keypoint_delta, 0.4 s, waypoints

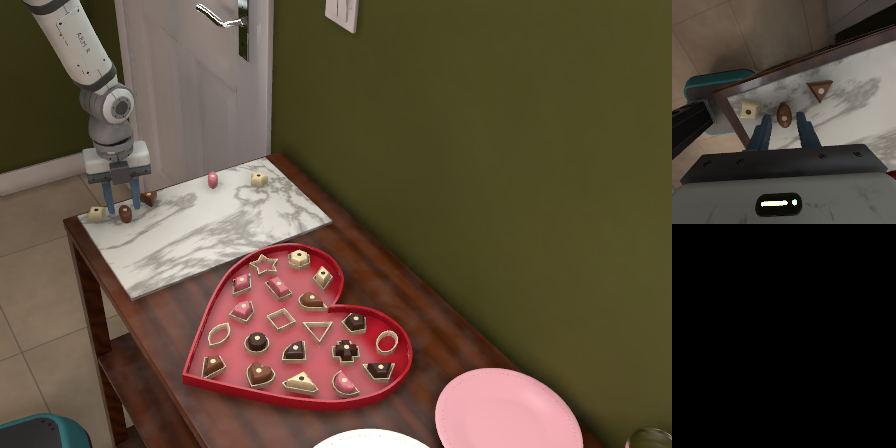R -340 835 1057, 1 100 0, 92 -1 38, 35. Base. Camera 1657, 5 63 78, 100 -8 0

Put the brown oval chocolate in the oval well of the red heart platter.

R501512501498500499498500499 B500500500
